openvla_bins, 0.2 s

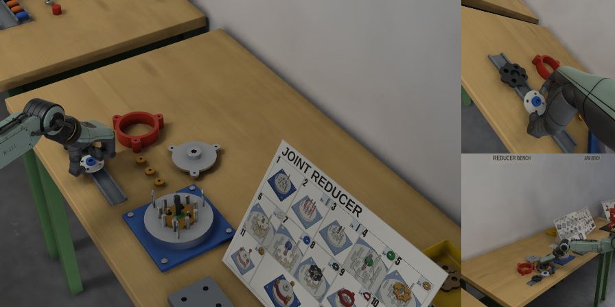R -334 26 1713, 0 76 65, 61 -52 60, 33, tips 21 21 134, 21 92 135, 8 52 85, -13 49 75. Base. Camera 1975, 0 -76 -66

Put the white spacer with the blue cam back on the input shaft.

128 128 128 128 128 128 38 128 128 128 128 128 128 128 128 126 128 129 127 128 128 128
